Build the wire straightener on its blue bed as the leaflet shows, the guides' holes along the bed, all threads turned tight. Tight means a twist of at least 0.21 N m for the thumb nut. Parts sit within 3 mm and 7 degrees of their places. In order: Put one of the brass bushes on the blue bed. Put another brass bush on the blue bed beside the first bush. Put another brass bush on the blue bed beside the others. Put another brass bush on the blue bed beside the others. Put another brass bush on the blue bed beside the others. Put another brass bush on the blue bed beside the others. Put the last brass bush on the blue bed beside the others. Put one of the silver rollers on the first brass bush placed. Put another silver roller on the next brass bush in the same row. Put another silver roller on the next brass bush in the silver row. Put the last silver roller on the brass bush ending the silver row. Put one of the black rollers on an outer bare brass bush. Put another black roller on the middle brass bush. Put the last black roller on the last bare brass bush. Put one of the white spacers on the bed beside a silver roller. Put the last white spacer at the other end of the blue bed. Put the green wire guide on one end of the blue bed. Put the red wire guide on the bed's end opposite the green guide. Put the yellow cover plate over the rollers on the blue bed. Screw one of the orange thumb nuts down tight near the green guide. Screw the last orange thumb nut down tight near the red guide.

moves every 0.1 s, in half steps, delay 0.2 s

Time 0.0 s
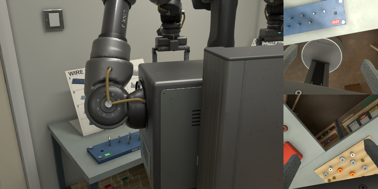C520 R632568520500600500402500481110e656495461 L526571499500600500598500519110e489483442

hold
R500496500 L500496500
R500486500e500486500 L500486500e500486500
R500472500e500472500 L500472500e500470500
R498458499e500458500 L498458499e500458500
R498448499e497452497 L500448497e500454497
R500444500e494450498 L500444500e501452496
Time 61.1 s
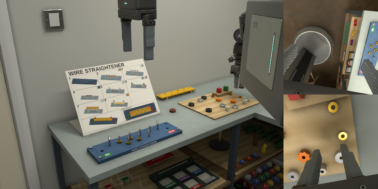C520 R636626609500600500582501557033e660522564 L498536406500600501456500590110e539449355

hold
R503502500
hold
hold
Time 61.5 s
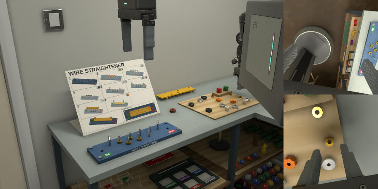C520 R639628612500600500582500557033e659524565 L498536406500600500456500590110e539449355

R498510499
R497522497
R497538497
R500548497
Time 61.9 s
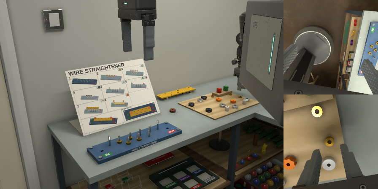C520 R639631612500600500582500557033e659525565 L498536406500600500456500590110e539449355

R500544497e496538505
R500532500
R500520500
R500512500
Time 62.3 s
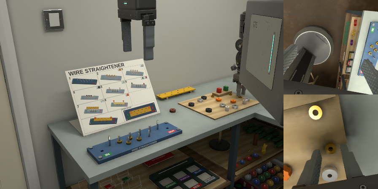C520 R639639611500600500582500557033e658532566 L498536406500600500456500590110e539449355

R500506500
hold
hold
R501498498500500500476
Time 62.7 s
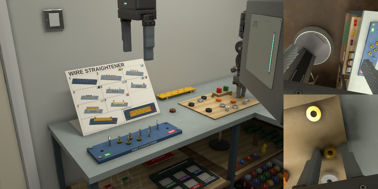C520 R639641611500600500582500557033e657533567 L498536406500600500456500590110e539449355

hold
hold
hold
hold
hold
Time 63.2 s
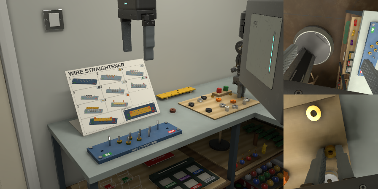C520 R639641611500600500582500557018e658533566 L498536406500600500456500590110e539449355

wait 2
R500484500
R498466499
R498438499
R495422496
R479428482
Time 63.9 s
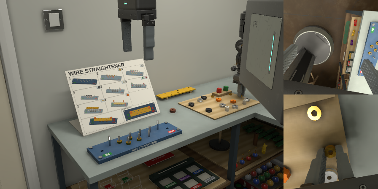C520 R638636611500600500582500557018e659528566 L498536406500600500456500590110e539449355

R456448465
R433470446e506488492
R419488434e501500498
R410498430e491510508
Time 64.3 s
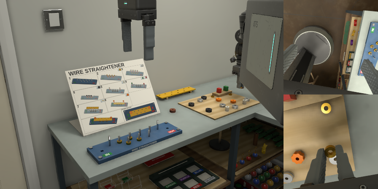C520 R633623607500600500582500557018e661520563 L498536406500600500456500590110e539449355

R409500428e481510516
R409500428e475514521
R410500430e464514527
R410500430e453512534
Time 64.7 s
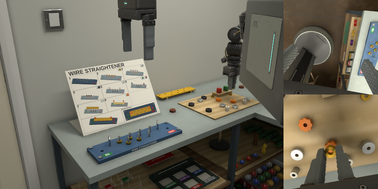C520 R615623592500600500582500557018e658522566 L498536406500600500456500590110e539449355

R412500428e445514537
R412500428
R410500430
R410500430
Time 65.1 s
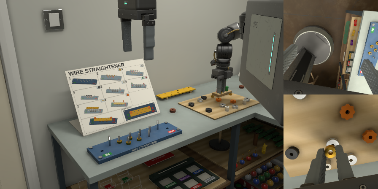C520 R596623578500600500582500557018e647525573 L498536406500600500456500590110e539449355

R412500428
R412500428
R409498428
R410498430
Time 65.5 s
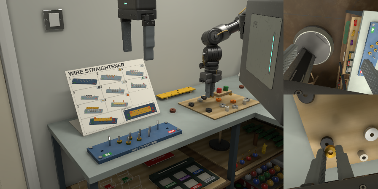C520 R578623564500600500582500557018e626527582 L498536406500600500456500590110e539449355

R410500430
R410500427
R412500428
R409498428e355510482
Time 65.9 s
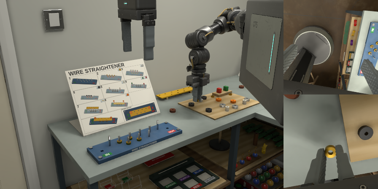C520 R560623550500600500582500557018e598531586 L498536406500600500456500590110e539449355

R410500430e361506472
R409498428e363500461
R412500428e369492450
R412500428e375476444
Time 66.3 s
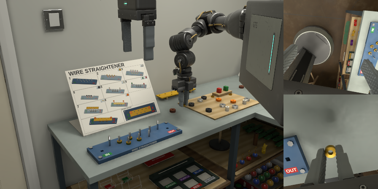C520 R541623535500600500582500557018e569533581 L498536406500600500456500590110e539449355

R413500429e387478439
R410498430
R410498430
R412500431
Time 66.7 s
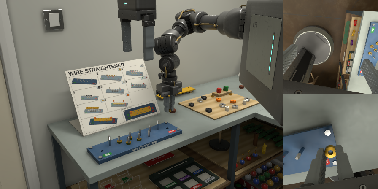C520 R523623521500600500582500557018e545529568 L498536406500600500456500590110e539449355

R415500431
R421504436
R431508445
R448510459
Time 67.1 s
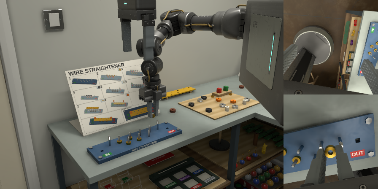C520 R505623506500600500582500557018e529530554 L498536406500600500456500590110e539449355

R464508472
R483506486
R495502496
hold
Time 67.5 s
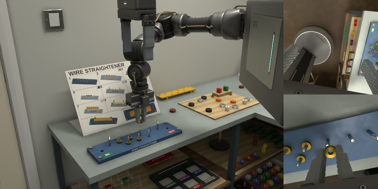C520 R495625499500600500582500557018e523532546 L498536406500600500456500590110e539449355

hold
hold
R501510498e497502495
R503522497e497506495 Le499502502
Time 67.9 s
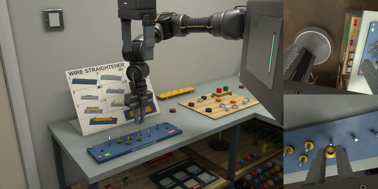C520 R495625499500600500582500557018e523532546 L498536406500600500456500590110e539449355

R503528497
R501528498
R500524500
R500526500
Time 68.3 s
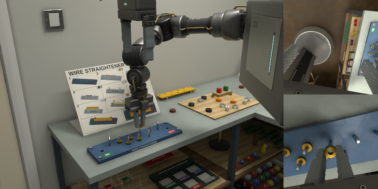C520 R495630498500600500582500557018e522534545 L498536406500600501456500590110e539449354

R500530500
R500536500
R500530500
R500520500
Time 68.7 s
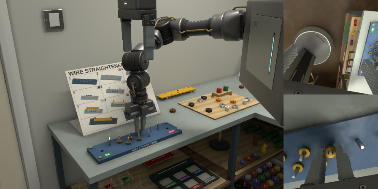C520 R495636498500600500582500557018e522538544 L498536406500600501456500590110e539449354

hold
hold
hold
R501500498500500500510
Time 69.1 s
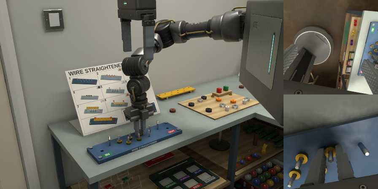C520 R495639498500600500582500557018e522540544 L498536406500600500456500590110e539449354

R500500500500500500508
hold
hold
R501490498
R501476498
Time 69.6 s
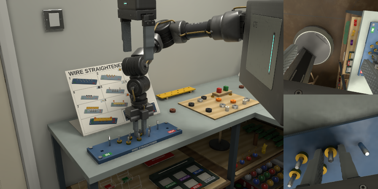C520 R495639498500600500582500557026e522540544 L498536406500600500456500590110e539449354

R500454500
R500434500
R508432509500496500500
R522448524500490500500
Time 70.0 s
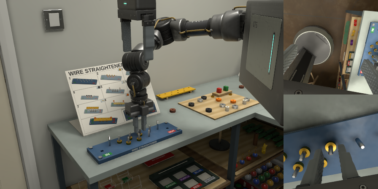C520 R495630498500600500582500557026e522535545 L498536406500600500456500590110e539449354

R539468546500484500508
R560486569501476498500e552480565
R572496585500470497500 Le500500503
R576498587498470499500
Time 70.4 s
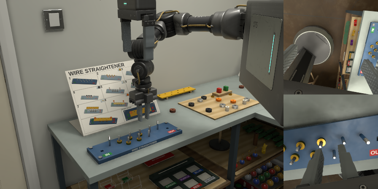C520 R503623507500600500576500565028e530529555 L498536405500600501456500590110e539450354

R576498587500470500500
R577502586500470500500
R575500584500470500500
R577500586501470498500
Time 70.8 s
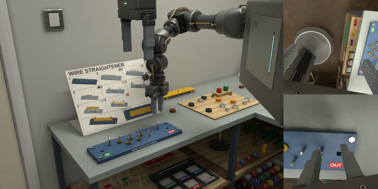C520 R518622524500600500560500580034e548528571 L498536406500600500456500590110e539449354

R574500586501468498500
R574500586500468500500
R576500587500470500500
R577500586500470500500
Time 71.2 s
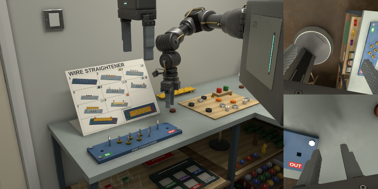C520 R533622542500600500541500591034e572529582 L498536406500600501456500590110e539449354

R576500587500470500500
R574500586500468500500
R574500586501468498500
R577500586501468498500
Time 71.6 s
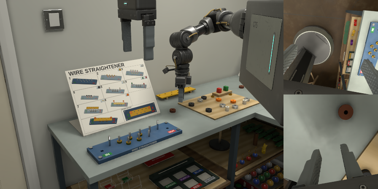C520 R549622559500600499521501598034e598531586 L498536406500600501456500590110e539449354

R575500584502470501500
R577500586502470501500e595492486
R574500586500468500500
R576498587501468498500
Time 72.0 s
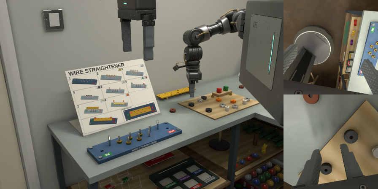C520 R564623577500600500499500600034e620531584 L498536406500600501456500590110e539449354

R572498585500468500500
R574500586502468501500
R576502587502470501500
R574500586503470500500e532490487
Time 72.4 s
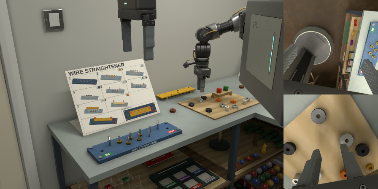C520 R580623595500600499477501597034e633528580 L498536406500600501456500590110e539449354

R571504581501474498500e519494493
R561514570500480500500e507502495
R547520556500488500500
R533520541
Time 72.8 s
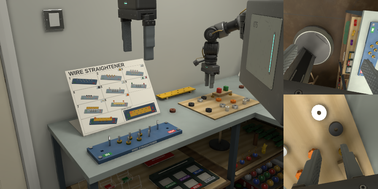C520 R594624611500600499460501592034e637526578 L498536406500600501456500590110e539449354

R520516522
R509508508
hold
R500498500
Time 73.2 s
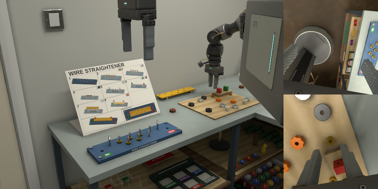C520 R599627616500600499458500591034e636527579 L498536406500600500456500590110e539449354

hold
R500502500
R500512500
R501524498
R501540498
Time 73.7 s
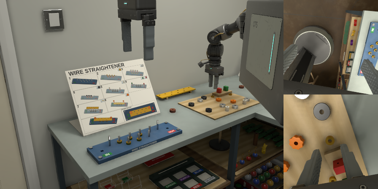C520 R599628617500600500458500591034e636527579 L498536406500600500456500590110e539449355

R500552497
R500548497e486522504
R501538498
R500524500
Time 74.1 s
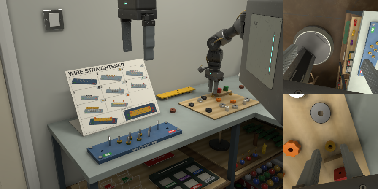C520 R599637616500600500458500591034e633530580 L498536406500600500456500590110e539449354

R500514500
hold
hold
hold
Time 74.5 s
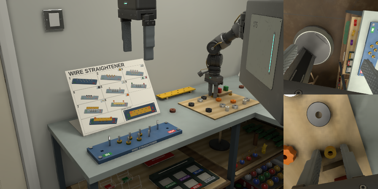C520 R599641616500600500458500591034e631532581 L498536406500600500456500590110e539449354

R500500500500500500476
hold
hold
hold
hold
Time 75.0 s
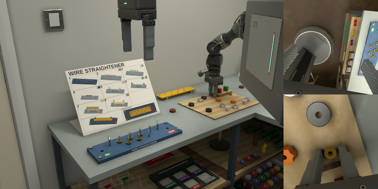C520 R599641616500600500458500591019e631532581 L498536406500600500456500590110e539449354

hold
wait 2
R501482498
R501462498
R501436498
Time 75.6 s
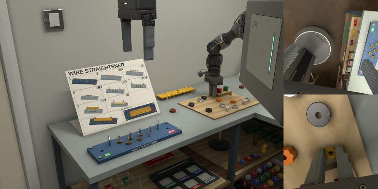C520 R599641616500600500458500591018e632531581 L498536406500600500456500590110e539449354

R495422493500502500500e530476489
R481428473500508500500
R463448451500516500500
R443472428500524500500
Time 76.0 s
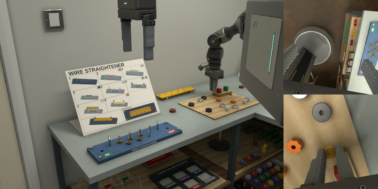C520 R599628615500600500459500591018e638527578 L498536406500600500456500590110e539449355

R433490415498530499500e489512504
R427498407498532499500e477516509
R426500408500532500500e464504514
R427500407500534500500e450492518
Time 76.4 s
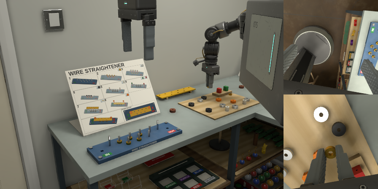C520 R587622601500600500476500597018e637528579 L498536406500600500456500590110e539449355

R428500405499534502500e442498519
R427500404497534500500e432508521
R427500407497532500500
R428500408500532500500
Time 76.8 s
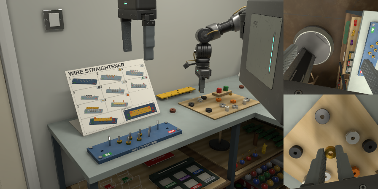C520 R572622582500600501499499600018e625528583 L498536406500600500456500590110e539449355

R428500405500534500500
R428500405500534500500
R427500407498534499500
R428498408500532500500
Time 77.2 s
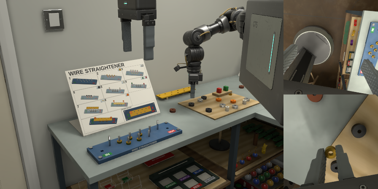C520 R557623563500600500522500598018e604530586 L498536406500600500456500590110e539449355

R427498407500534500500e365506486
R427500407500534500500
R427498407500534500500
R428500405499532502500e368500452
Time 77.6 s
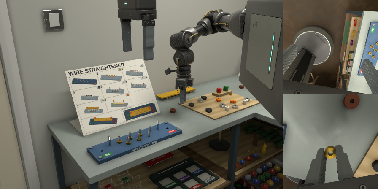C520 R542623544500600500543500590018e577532583 L498536406500600500456500590110e539449355

R428500405499532502500e370484443
R428498408500532500500e374480433
R428498408500534500500
R430500407500534500500
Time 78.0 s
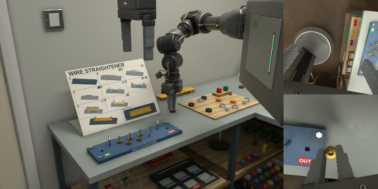C520 R527623525500600500562500578018e550530572 L498536406500600500456500590110e539449355

R430500409499532502500e403486416
R436504417499524502500e418484420
R443506428499518502500e436492430
R460510445
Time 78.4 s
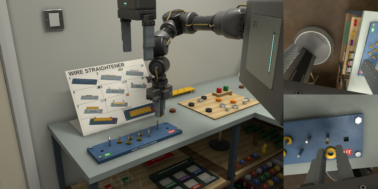C520 R513623506500600500578500562018e530528555 L498536406500600500456500590110e539449355

R471508463500504500500
R486506480
hold
R500500500
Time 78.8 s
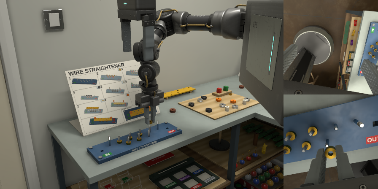C520 R505625496500600500582500557018e523529547 L498536406500600500456500590110e539449355

hold
R500500500
R500506500
R500516500
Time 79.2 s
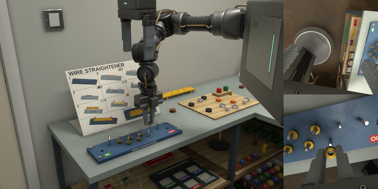C520 R505625496500600500582500557018e523529547 L498536406500600500456500590110e539449355

R500524500
R500528500
R500528500
R500524500
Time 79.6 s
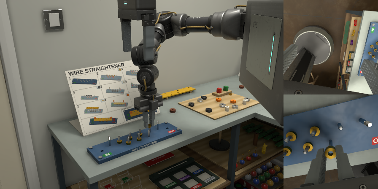C520 R504629496500600500582500557018e523532546 L498536406500600500456500590110e539449355

R500528500
R500534500
R500534500
R500526500
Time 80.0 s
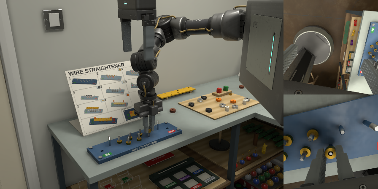C520 R504635496500600500582500557018e522537545 L498536406500600501456500590110e539449354

R500514500
hold
hold
hold
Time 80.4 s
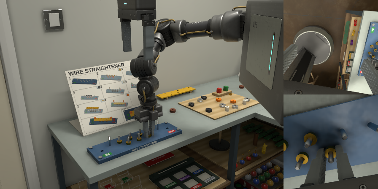C520 R504639496500600500582500557018e522539545 L498536406500600500456500590110e539449355

R500500500500500500510
R500500500500500500508
hold
hold
R500490500
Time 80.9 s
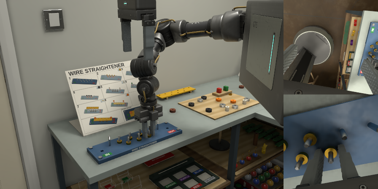C520 R504639496500600500582500557026e522539545 L498536406500600500456500590110e539449355

R500474500
R500452500e499462504
R502432501
R512430510
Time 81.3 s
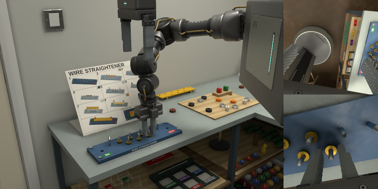C520 R504634496500600500582500557026e523536546 L498536406500600500456500590110e539449354

R530448530
R551472554498500499508
R567488575
R578498584
